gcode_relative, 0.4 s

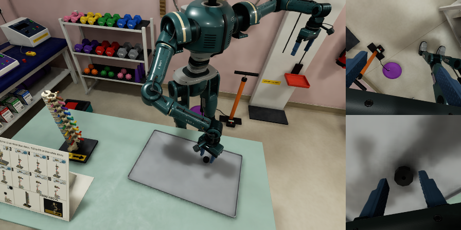R 461 -247 42, 0 0 -100, -96 -27 0, 48. L 294 469 366, 1 0 -100, 0 -100 0, 110. Base. Camera 820 -665 840, -61 36 -70, 49 87 2

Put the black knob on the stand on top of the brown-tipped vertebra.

T1 G91 G1 X-0.6 Y-0.6 Z-17.1
